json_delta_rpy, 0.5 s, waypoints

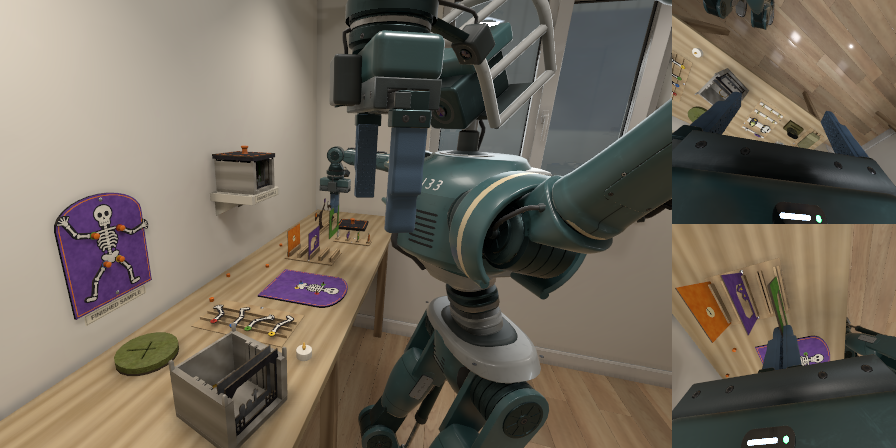R 203 -619 218, 1 0 -100, -91 41 -1, 1. L 292 337 474, 0 0 -100, 0 100 0, 110. Base. Camera 370 621 537, -13 -95 -29, -99 13 3

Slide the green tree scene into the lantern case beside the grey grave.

{"right": {"position": {"x": 42.0, "y": 112.2, "z": 29.5}, "rotation": {"roll": 0.1, "pitch": 0.2, "yaw": -2.6}, "grip": 0.00}, "left": {"position": {"x": 0.1, "y": 0.0, "z": -0.1}}, "base": {"forward": -0.1, "left": -0.1, "turn_left": 0.0}}
